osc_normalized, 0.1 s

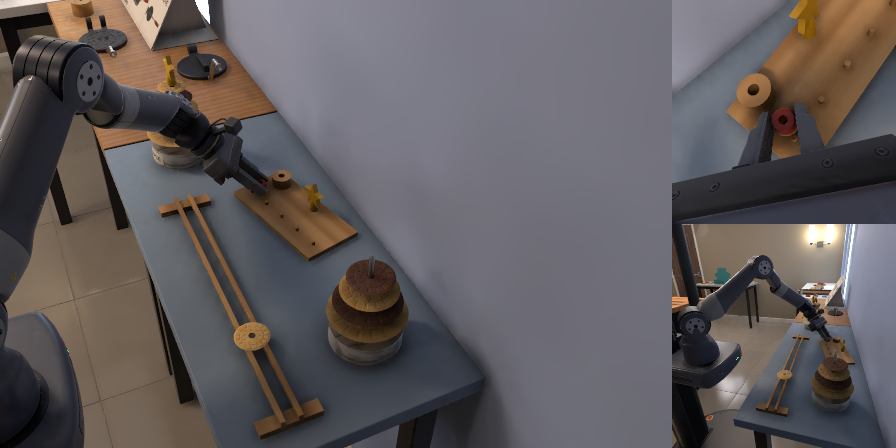R 598 343 908, 64 -31 -70, -44 -90 0, 26. Base. Camera 240 -704 1745, 35 68 -65, 90 -43 3

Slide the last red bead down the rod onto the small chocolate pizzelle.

[-0.002, 0.000, 0.003, 0.000, 0.000, 0.000, 0.64, 0.000, 0.000, 0.000]
